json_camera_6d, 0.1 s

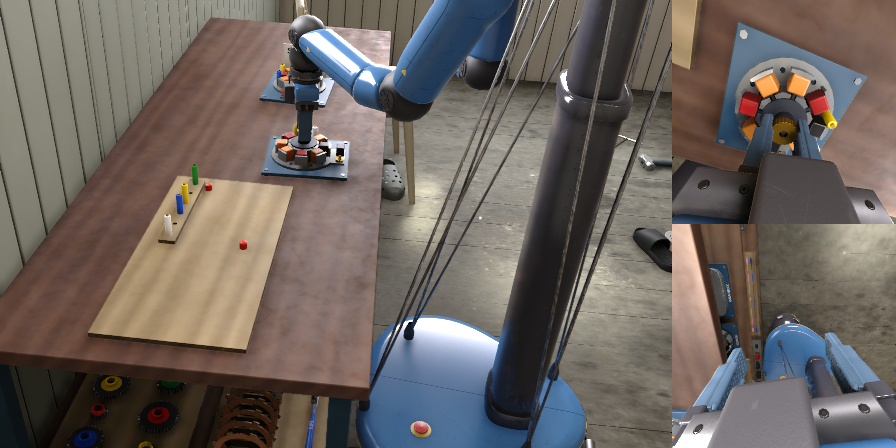R 268 -394 1846, -5 83 55, 99 -2 13, 94. L -71 -206 1596, -6 83 55, -13 -55 82, 27. Base. Camera 783, 5 -83 -55
{"right": {"position": [0.268, -0.394, 1.846], "rotation": [-0.124, -0.550, 0.826, 0.991, -0.025, 0.133], "gripper": 0.094}, "left": {"position": [-0.071, -0.206, 1.596], "rotation": [-0.990, 0.023, -0.136, -0.126, -0.552, 0.824], "gripper": 0.027}, "base": [0.000, 0.000, 0.000]}

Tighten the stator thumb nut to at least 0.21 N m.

{"right": {"position": [0.268, -0.394, 1.846], "rotation": [-0.124, -0.550, 0.826, 0.991, -0.025, 0.133], "gripper": 0.094}, "left": {"position": [-0.072, -0.206, 1.596], "rotation": [-0.942, -0.227, 0.246, 0.330, -0.505, 0.797], "gripper": 0.000}, "base": [0.000, 0.000, 0.000]}
